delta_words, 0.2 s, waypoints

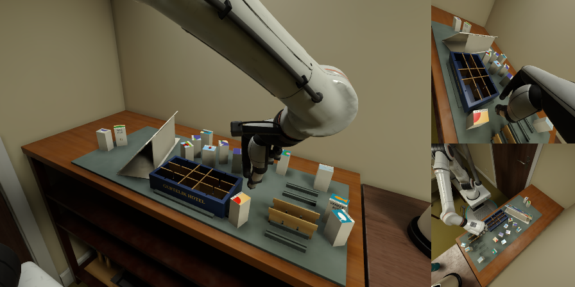R 101 335 475, -4 100 9, -16 -10 98, 5, tips 21 48 176, 22 86 178, 9 62 105, -14 57 94, -30 55 84. Base. Camera 436, 2 46 89, 100 -5 0

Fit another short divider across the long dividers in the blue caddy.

R right 41 down 1 near 17 cw 16 tipright 1 open 1t500500500i500499500m500501499r500500500l500500500 B500500500
